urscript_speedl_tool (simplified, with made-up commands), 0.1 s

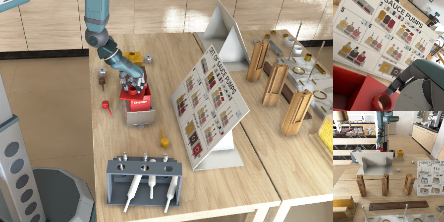R -73 740 1003, 2 100 7, 97 0 -24, 17, tips 15 25 124, 15 69 125, 7 45 63. Base. Camera 1723, 4 64 77, 100 -7 0

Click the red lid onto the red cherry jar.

speedl(in_tool([0.164, 0.032, 0.023, 0.01, -0.03, -0.32]), a=5)
rq_move(250)
set_thumb([0.000, 0.000, 0.000])
set_index([0.000, 0.000, 0.000])
set_middle([0.000, 0.000, 0.000])
set_base([0.000, 0.000, 0.00])
